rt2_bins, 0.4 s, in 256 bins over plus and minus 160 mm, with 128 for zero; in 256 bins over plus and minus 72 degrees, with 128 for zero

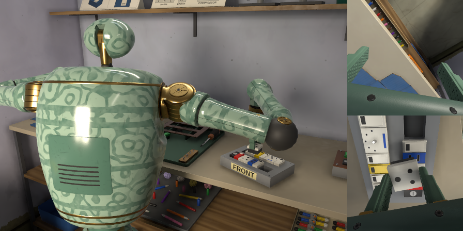R 308 -498 117, 1 1 -100, -88 47 -1, 43. L 438 351 126, -1 0 -100, -37 93 0, 110. Base. Camera -817 -398 595, 93 18 -31, 18 -98 -2

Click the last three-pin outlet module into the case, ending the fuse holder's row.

0 90 102 115 128 129 110 176 128 128 128 128 128 128 0 128 128 128
